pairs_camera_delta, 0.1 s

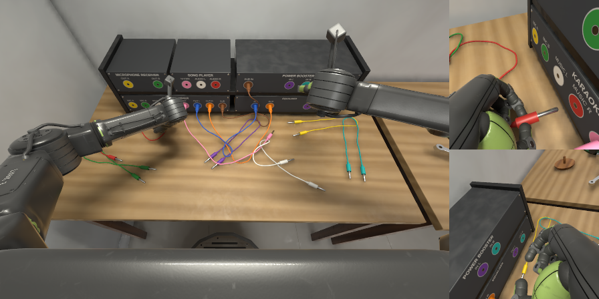R 244 -172 542, -23 -25 94, 97 -5 23, 14, tips 17 27 106, 17 68 108, 6 44 74, -10 40 66, -22 39 59. L -220 -114 758, 16 2 99, 98 -9 -15, 1, tips 17 -35 106, 19 -56 108, 6 -45 62, -10 -44 55, -22 -42 50. Base. Head 0 58. Camera 640, 0 -52 -85

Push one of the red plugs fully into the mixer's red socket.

R: position x=+0 y=+0 z=+0 grip=+1 thumb thumb_x=+0 thumb_y=+0 thumb_z=+0 index index_x=+0 index_y=+0 index_z=+0 middle middle_x=+0 middle_y=+0 middle_z=+0 ring ring_x=+0 ring_y=+0 ring_z=+0 little little_x=+0 little_y=+0 little_z=-1 | L: position x=+0 y=-2 z=+1 rotation rx=-1.0 ry=+0.0 rz=+0.0 grip=-1 thumb thumb_x=+2 thumb_y=-15 thumb_z=-8 index index_x=+2 index_y=+15 index_z=-9 middle middle_x=+0 middle_y=+0 middle_z=+1 ring ring_x=+0 ring_y=+0 ring_z=+0 little little_x=+1 little_y=+0 little_z=+1
